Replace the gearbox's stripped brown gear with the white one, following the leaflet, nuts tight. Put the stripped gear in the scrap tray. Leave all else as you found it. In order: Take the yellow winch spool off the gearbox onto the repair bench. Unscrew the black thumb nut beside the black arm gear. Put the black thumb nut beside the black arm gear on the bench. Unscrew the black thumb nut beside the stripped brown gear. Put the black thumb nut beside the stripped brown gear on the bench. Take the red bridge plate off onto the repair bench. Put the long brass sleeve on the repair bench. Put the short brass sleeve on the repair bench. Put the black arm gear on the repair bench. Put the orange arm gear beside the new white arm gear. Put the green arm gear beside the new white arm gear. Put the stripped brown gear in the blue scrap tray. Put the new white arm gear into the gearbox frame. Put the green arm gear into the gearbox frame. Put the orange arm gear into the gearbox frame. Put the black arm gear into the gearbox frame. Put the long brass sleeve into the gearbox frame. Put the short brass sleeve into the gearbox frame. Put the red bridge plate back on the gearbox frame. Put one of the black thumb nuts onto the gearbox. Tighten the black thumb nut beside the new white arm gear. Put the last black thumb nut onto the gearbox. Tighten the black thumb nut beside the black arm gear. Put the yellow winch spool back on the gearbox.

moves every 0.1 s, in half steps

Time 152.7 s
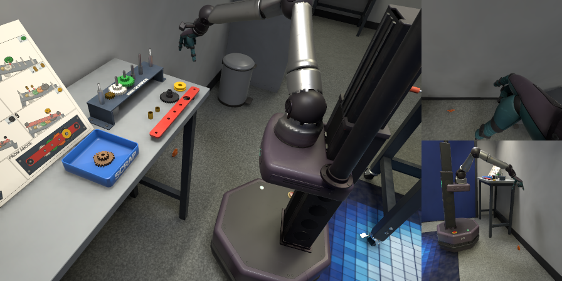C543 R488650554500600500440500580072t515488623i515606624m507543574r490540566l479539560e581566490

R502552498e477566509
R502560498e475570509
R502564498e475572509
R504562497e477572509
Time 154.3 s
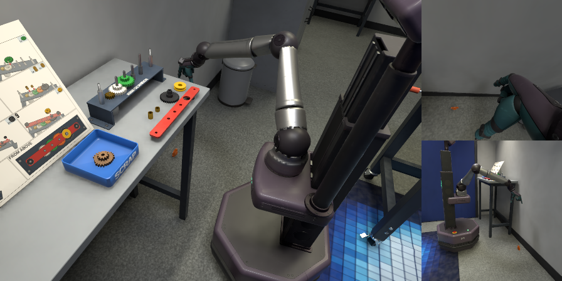C543 R488688554500600500440500580072t515488623i515606624m507543574r490540566l479539560e581602490

R502552500e481566508
R502552500e481564508
R502548498e483562506
R502552498e481564506
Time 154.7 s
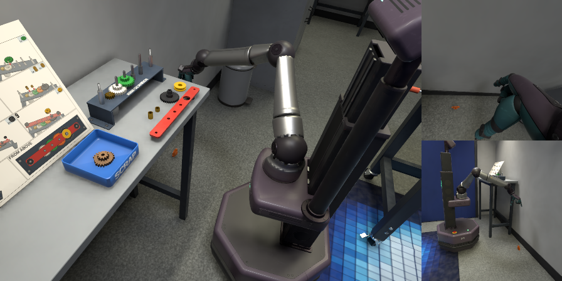C543 R488696554500600500440500580072t515488623i515606624m507543574r490540566l479539560e581611490

R502552498e483566506
R502552498e483568508
R502552498e483568508
R502554500e483568508
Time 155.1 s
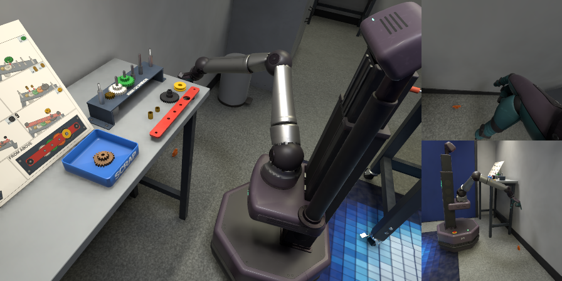C543 R488705554500600500440500580072t515488623i515606624m507543574r490540566l479539560e581619490

R502554500e483566508
R502552500e483564506
R502552498e483564506
R502552498e483564506
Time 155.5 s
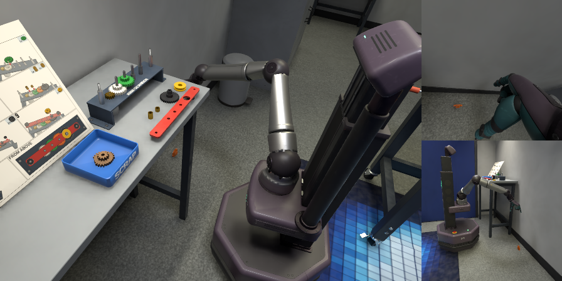C543 R488714554500600500440500580072t515488623i515606624m507543574r490540566l479539560e580628490

R502552498e483566508
R502552498e485566507
R502554498e485566507
R502552500e485564505
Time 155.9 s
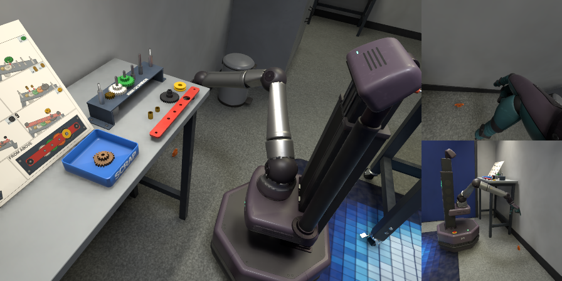C543 R488722554500600500440500580072t515488623i515606624m507543574r490540566l479539560e580637490

R502554500e483564506
R502552500e485564505
R502552498e485564505
R502552498e485566507
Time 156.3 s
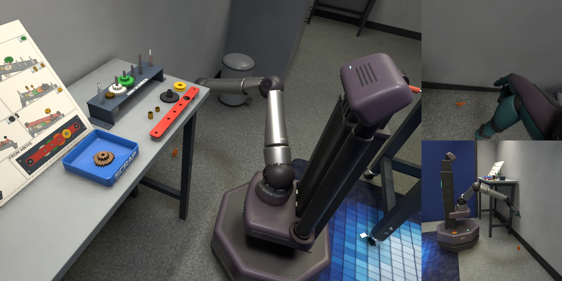C543 R488731554500600500440500580072t515488623i515606624m507543574r490540566l479539560e580646490

R502552498e485566507
R502554500e485566507
R502552500e485564505
R502546500e487562505
